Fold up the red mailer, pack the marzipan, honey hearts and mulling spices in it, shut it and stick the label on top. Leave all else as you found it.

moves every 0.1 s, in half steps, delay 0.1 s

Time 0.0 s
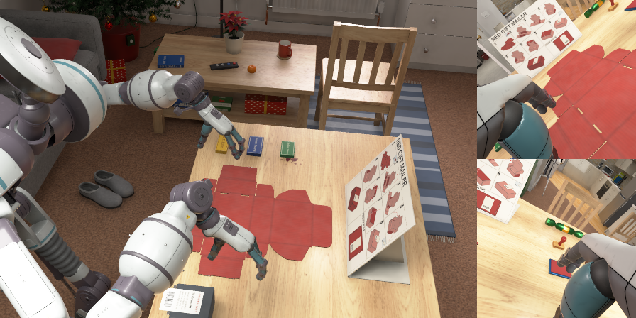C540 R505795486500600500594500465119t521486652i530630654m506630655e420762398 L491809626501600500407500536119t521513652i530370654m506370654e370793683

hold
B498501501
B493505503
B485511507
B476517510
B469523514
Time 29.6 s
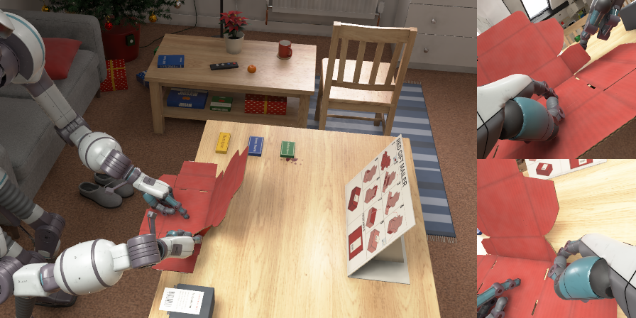C540 R455833543475560576594534505000t544596617i539637649m507550580e335825492 L446852586535593489410536524000t544404617i540364649m507450580e341840691

R508514568497498492500i501499500
R521520563497498494500i501499500
R535526554498498496500
R540530542i501500500 Li497524507
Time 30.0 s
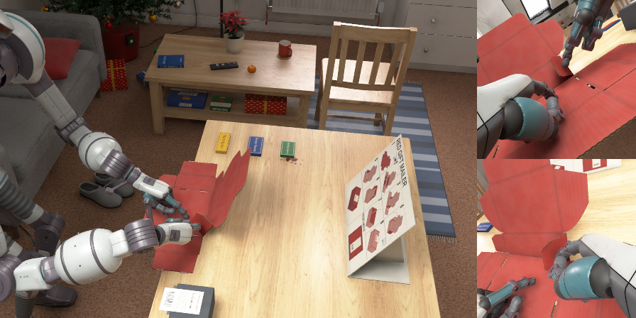C540 R455834555478564574596528505000t544596617i540636650m507550580e334829497 L446852586535593489410536524000t544404617i540364649m507450580e341840691

R529522527
R512506505
R486482474
R472466444500502503500
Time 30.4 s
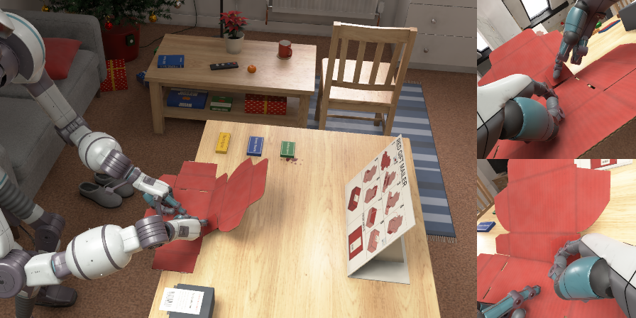C540 R460838561477564573596527506000t544596617i541635650m507550580e339829502 L446852586535593489410536524000t544404617i540364650m507450580e341840692

R477464422503502508500
R491476413505500510500 L499520501i497523506
R487490411494496497500i499501500 L503490506509506514500i498523506e540486510
R473502418482490484500e459486456 L510458510509514514500e566474523
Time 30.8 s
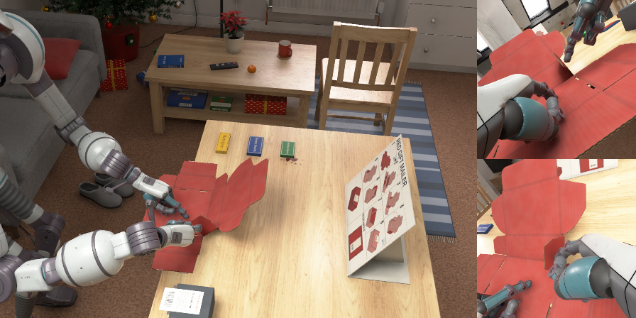C540 R456831548476562574595531505000t544596617i541635650m507550580e336826494 L446852586535593489410536524000t544404617i540364650m507450580e341840692

R456506432473488473500 L519456518510526515500i498522504e582462541
R451510449473490470500 L523474519509534517500i499507501e581454554
R448510476475494468500 L530488520508538515500i502484496e580446561
R445514498478498468500 L532492521508538512500e574440561
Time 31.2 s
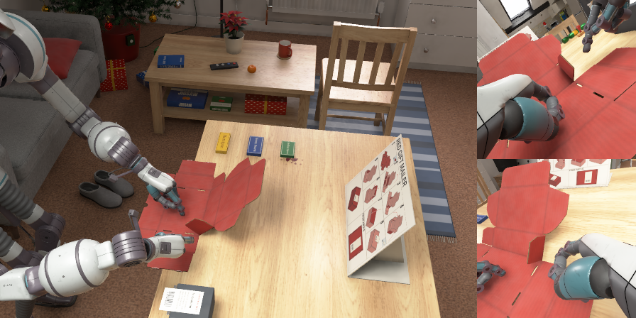C540 R449832533483576563598516508000t544596617i540636650m507550580e325824485 L449845589526596490412528539000t544405617i538387655m507450580e353834699

R442518512476500467500 L530494520506538511500i502481495e572440558
R443518515477500465500 L530492520506538511500e568438553
R443518518477500465500 L529494519505538513500
R441516519479502467500 L530492520505538513500i500498499
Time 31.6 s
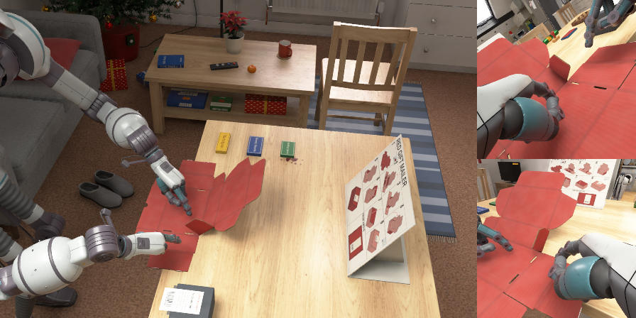C540 R439836533501587549600494507000t544596617i540636650m507550580e306826485 L454844593516598490423519561000t544405617i540366651m507450580e367822710

R443518518478502468500 L529494519506538511500
R443518518478500468500 L529492519505538510500
R443520518476500467500 L529492519505538510500
R441522519477500465500 L529494519505538513500
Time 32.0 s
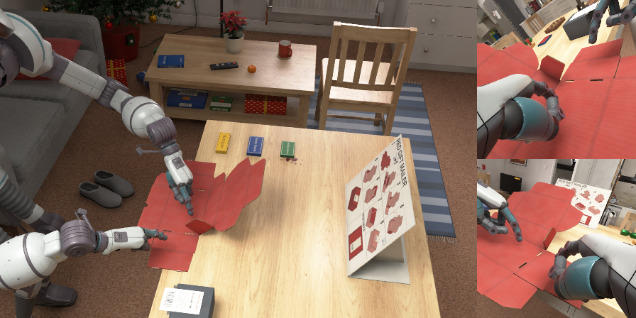C540 R428839536523591535596473509000t544596617i540636650m507550580e284828490 L460842596507599491441511580000t544405617i540364650m507450580e379811716

R443526529482502464500 L529494519506538511500
R446532540486502462500 L530494517506538511500
R450542560490502461500 L530494517506538511500
R456550574494502459500 L530494517506538511500
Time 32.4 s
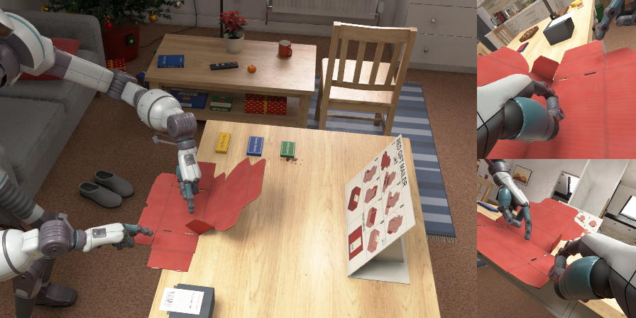C540 R418843541545586523586451513000t544596617i540636650m507550580e261828501 L465841600499600495463504593000t544405617i540364650m507450580e389802716

R461556584497502459500 L532504519506536511500
R464558583500502459500 L529518516505534510500
R469566586500502462500 L519528509505522507500
R479574584500500467500 L507534504
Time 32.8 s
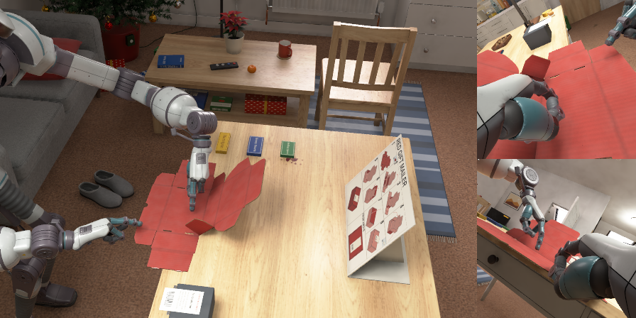C540 R411852556568571519570429514000t544596617i540636650m507550580e245827516 L471842604491600500487499599000t544405617i540364650m507450580e398798710

R499584578501500476500 L500536500
R521586563501500487500 L499542501
R541560541 L499540499
R553522519 Li498503501
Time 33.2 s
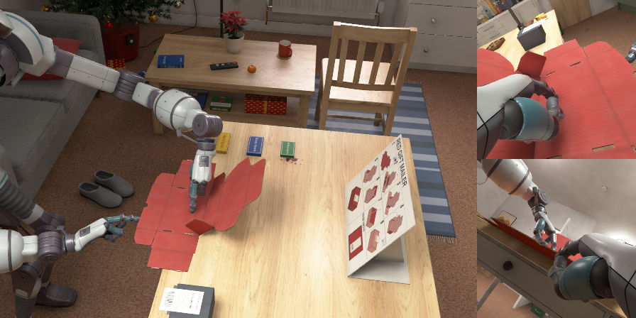C540 R409867571580557518556418513000t544596617i540636650m507550580e248831524 L472845605490599498491501600000t544405617i541362649m507450580e397799708

R557498506 Li497504502
R551496504 L497530494514500499500
R535496503 Li497505503
Li496506503
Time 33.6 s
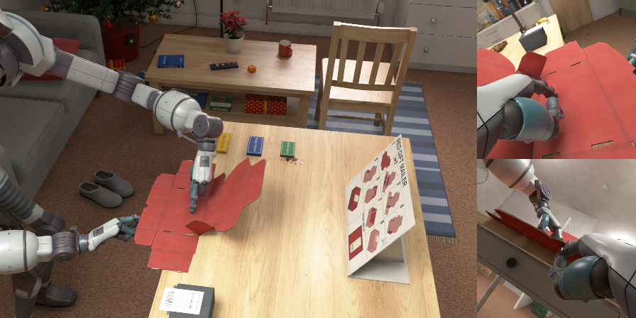C540 R419869574580557518556418513000t544596617i540636650m507550580e257836527 L472846605490599494492505600000t544405617i542360648m507450580e396800709

Li496508503
Li496509504
Li496509504
L497528497i496510504
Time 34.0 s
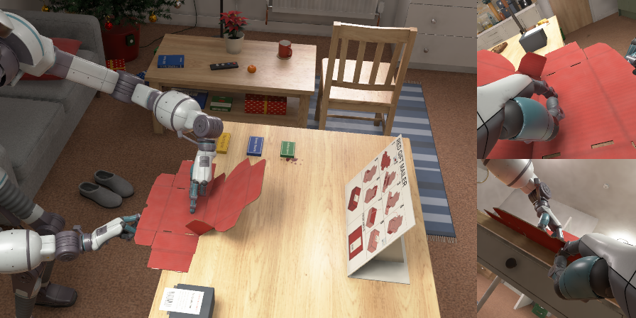C540 R421869575580558518556418513000t544596617i540636650m507550580e258836527 L472846605490599494492505600000t544405617i541360648m507450580e396800708

hold
R504502498 Li495510504
Li495511504
hold
Li495512504
hold
Li496513504
R496490502
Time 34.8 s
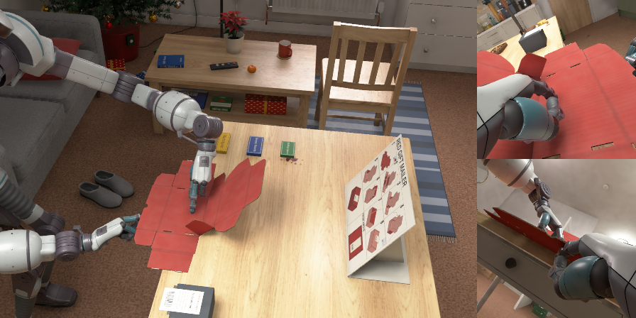C540 R421869575580558518556418513000t544596617i540636650m507550580e258836527 L472846604490599494492506600000t544405617i540362649m507450580e396800708

R485470508500502500500
R483450512500504500500 Li496513505
R496442507 Li495513505
R516438501i501502499 Li495514505
